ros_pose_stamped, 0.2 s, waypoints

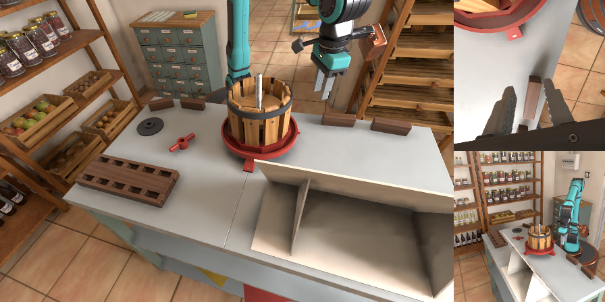R 655 169 133, 0 -1 -100, -100 -3 0, 35. Camera 1179 -123 508, -68 0 -74, 11 99 -10
pose: {position: {x: 0.6546, y: 0.1689, z: 0.1331}, orientation: {x: 0.717, y: -0.697, z: 0.002, w: 0.003}}
gripper: {position: 0.0351}

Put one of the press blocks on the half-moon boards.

pose: {position: {x: 0.6578, y: 0.2117, z: 0.0847}, orientation: {x: 0.613, y: -0.790, z: -0.001, w: 0.001}}
